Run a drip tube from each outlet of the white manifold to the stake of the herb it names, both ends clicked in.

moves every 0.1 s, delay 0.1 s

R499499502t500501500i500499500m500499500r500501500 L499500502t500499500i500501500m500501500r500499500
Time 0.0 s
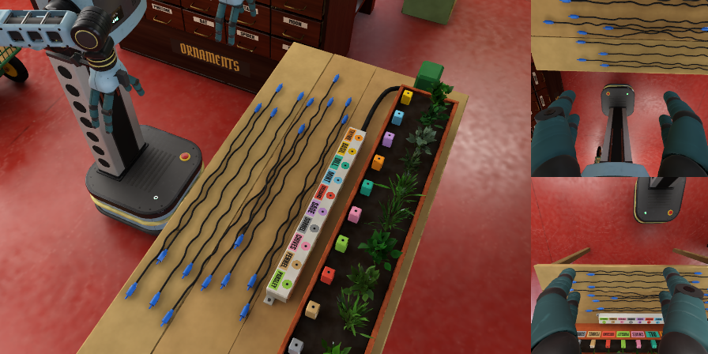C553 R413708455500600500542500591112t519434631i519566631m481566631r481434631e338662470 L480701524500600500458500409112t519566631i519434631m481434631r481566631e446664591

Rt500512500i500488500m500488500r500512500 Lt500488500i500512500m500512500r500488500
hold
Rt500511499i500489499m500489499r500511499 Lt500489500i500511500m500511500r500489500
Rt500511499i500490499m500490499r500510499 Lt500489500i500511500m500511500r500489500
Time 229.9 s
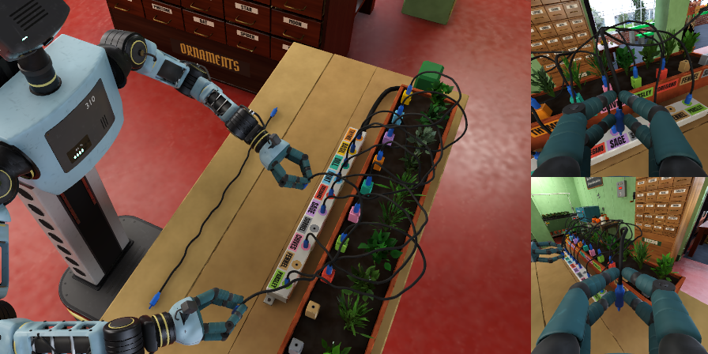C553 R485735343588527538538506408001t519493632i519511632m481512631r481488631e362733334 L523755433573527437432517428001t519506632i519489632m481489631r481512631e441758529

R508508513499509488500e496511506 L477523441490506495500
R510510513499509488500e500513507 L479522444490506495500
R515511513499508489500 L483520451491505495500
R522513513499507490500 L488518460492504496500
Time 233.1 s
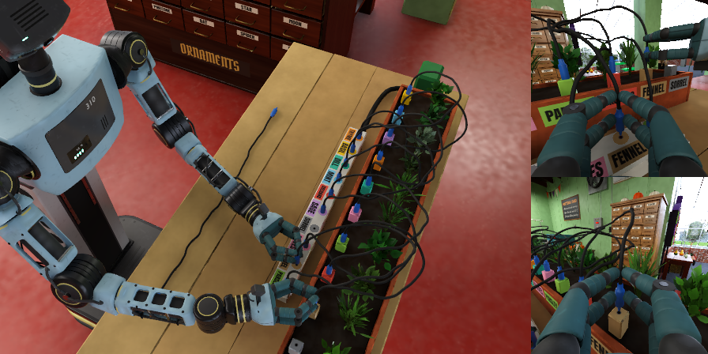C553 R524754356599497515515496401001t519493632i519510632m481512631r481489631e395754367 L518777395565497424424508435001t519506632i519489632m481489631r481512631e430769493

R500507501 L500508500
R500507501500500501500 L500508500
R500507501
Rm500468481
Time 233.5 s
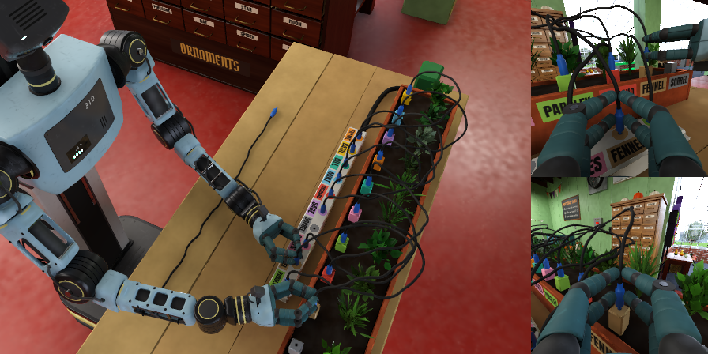C553 R524756356599496515515495401001t519493632i519510632m481512631r481489631e396754369 L518779395565496424424508435001t519506632i519489632m481489631r481512631e430769492

hold
hold
hold
R501507500t500526483i500463474m500465477r500534477 L501507500t500475484i500537475m500535477r500466478
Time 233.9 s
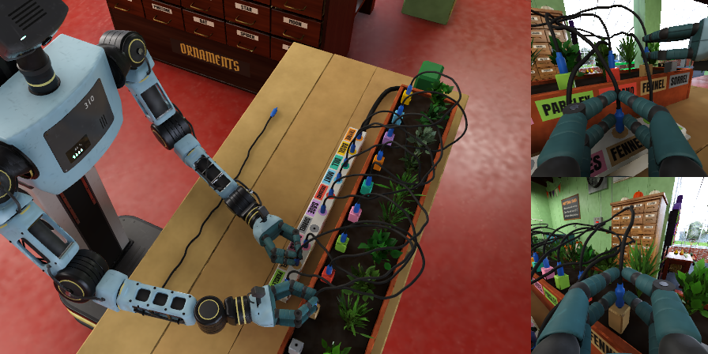C553 R524757356599497515515496401001t519493632i519510632m481512631r481489631e397754369 L518779395565496424424508435001t519506632i519489632m481489631r481512631e430769491

R501510500t500528482i500460471m500462474r500537475 L501510500t500473482i500539472m500538474r500463475
R502512500t500529481i500460470m500462473r500537474 L502512499i500540471m500538473r500463474
R502514500 L502514499t500472482
R503516500 L503515499
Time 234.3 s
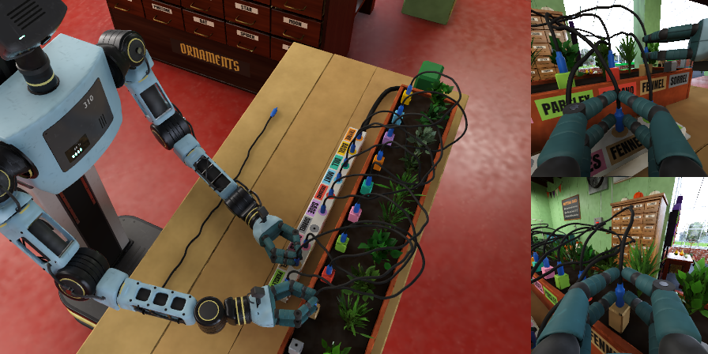C553 R524757356599496515515495401001t519493632i519510632m481512631r481489631e398753370 L518780395565495424424508435001t519506632i519489632m481489631r481511631e431768490

R503516499 L503516499
R503516499501500502500
L503513499
hold
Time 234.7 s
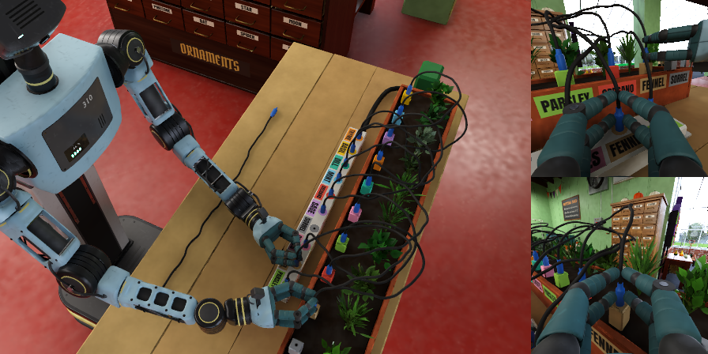C553 R524759356599496515515495401001t519493632i519510632m481512631r481490631e398753371 L518781395565495424424508435001t519506632i519489632m481489631r481511631e431768490

hold
hold
R502506499t500527482i500462472m500463475r500535476 L502506500t500474483i500538473m500537475r500465476
R501500499t500526484i500463474m500464477r500534478 L501501500t500475484i500537475m500535477r500466478
R500498499i500464476m500466478r500533479 L501498501i500536476m500534478r500467479
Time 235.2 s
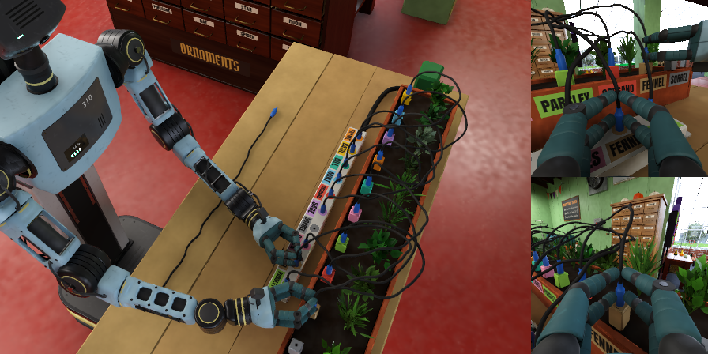C553 R524758356599496515514495401001t519493632i519510632m481512631r481490631e398753371 L518781395565495424424508435001t519506632i519489632m481489631r481511631e431768490

R499496499t500525485m500466479r500532480 L501497501t500476485i500535477r500468480
R499496500i500465477m500467479 L500497501m500533479
Rm500467480r500532480 Li500535478r500469481
Rm500468480 Lt500477486i500534478m500532480
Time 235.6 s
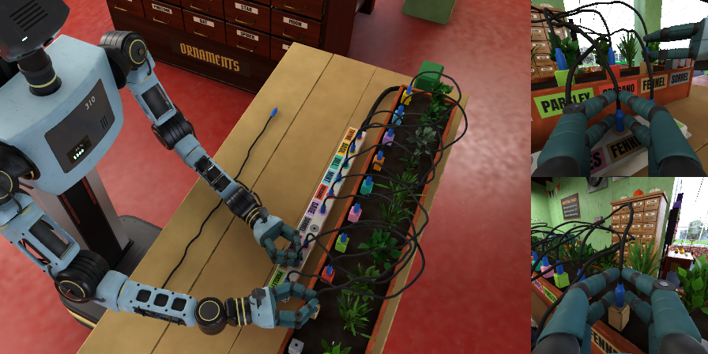C553 R524758356599498515515496401001t519493632i519510632m481512631r481489631e396754369 L518781395565497424424508435001t519506632i519489632m481489631r481511631e430769492

Rt500524486i500466478r500531481
Li500534479
Rm500468481
Rt500521488i500469481m500471483r500528483 Lt500480488i500531482m500529483r500472484
Rt500508494i500484491m500485492r500515492 Lt500493494i500516491m500515492r500485492
Rt500493499i500502498m500501499r500498499 Lt500508499i500498498m500498499r500502499
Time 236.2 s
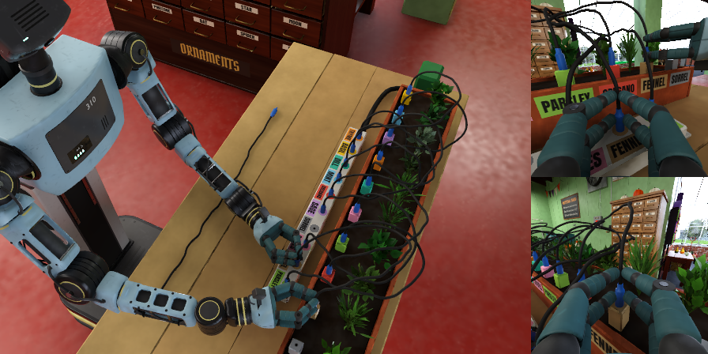C553 R525758356599498515515497401001t519493632i519510632m481512631r481489631e396754369 L518780395565497424424507435001t519506632i519489632m481489631r481512631e430769492

Rt500488499i500509499m500508500r500492500 Lt500513500i500491500m500492500r500508500
Rt500487500i500511500m500509500r500492500 Lt500513500i500489500m500491500r500508500
Rt500492500r500493500 Lt500508500m500492500
Rt500498500i500504500m500503500r500497500 Lt500502500i500497500m500497500r500502500
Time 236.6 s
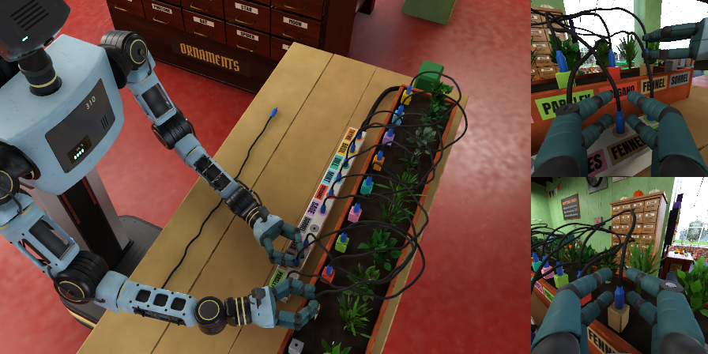C553 R524757356599497515515496401021t519481631i519518631m481518631r481481631e396754368 L518780395565497424424508435021t519519631i519482631m481482631r481519631e430769492

Ri500501500r500500501
Rm500499500r500501500
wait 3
R497499500 L498499502
R494498500499499501500 L496499504501500501500
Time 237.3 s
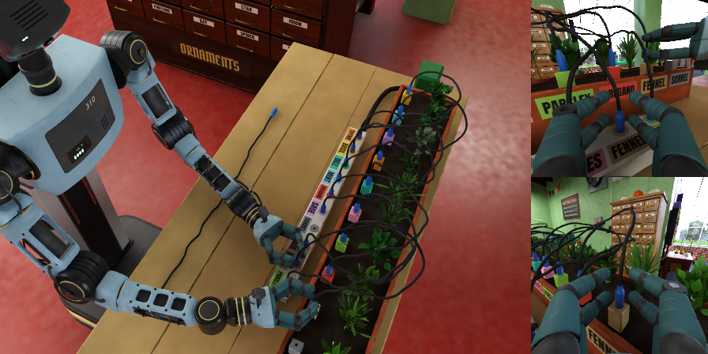C553 R524758356599497515515496401023t519480631i519520631m481519631r481480631e396754369 L518780395565497424424508435023t519520631i519480631m481480631r481520631e430769492

R486497498497497502500 L493498509502499503500
R474495497494495503500 L489496514503498505500
R460493494491493505500e460498461 L486493516504496506500
R447491493489491507500 L485491516506495508500
